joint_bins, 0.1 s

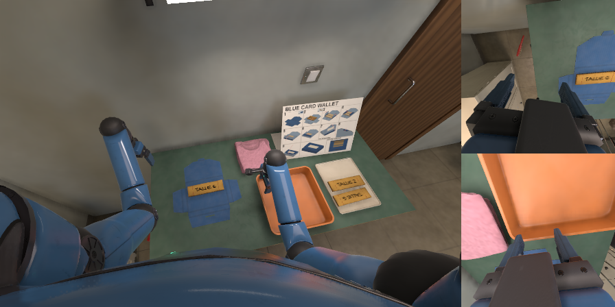R joints -13 4 98 0 -102 86, 454 -130 99, 0 1 -100, -96 -29 -1, 63. L joints 28 19 96 0 -115 -28, 482 428 193, 0 0 -100, 0 -100 0, 94. Torso joints 805. Base. Camera 100 5 897, 54 4 -84, 7 -100 0

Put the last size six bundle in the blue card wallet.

141 126 130 128 128 115 172 128 128 128 128 128 128 255 128 128 128 128
